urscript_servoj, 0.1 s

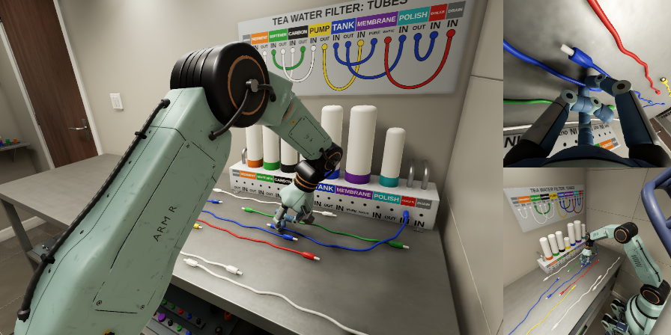R joints 10 28 87 27 65 -123, 505 6 14, -6 40 -91, -13 90 41, 15, tips 0 29 102, 9 -1 143, -9 -2 142. Torso joints 164. Base. Camera -52 -248 430, 80 49 -35, 50 -86 -6
servoj([0.1784, 0.4927, 1.5165, 0.4779, 1.1366, -2.1397])
rq_move(228)
set_thumb([0.000, 0.029, 0.102])
set_index([0.009, -0.001, 0.143])
set_middle([-0.009, -0.002, 0.142])
set_torso([0.164])
set_base([0.000, 0.000, 0.0000])

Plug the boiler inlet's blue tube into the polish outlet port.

servoj([0.1865, 0.4824, 1.4969, 0.4716, 1.1662, -2.1323])
set_thumb([0.000, 0.029, 0.103])
set_index([-0.009, -0.003, 0.132])
set_middle([0.009, -0.003, 0.133])
set_base([0.000, 0.000, 0.0001])
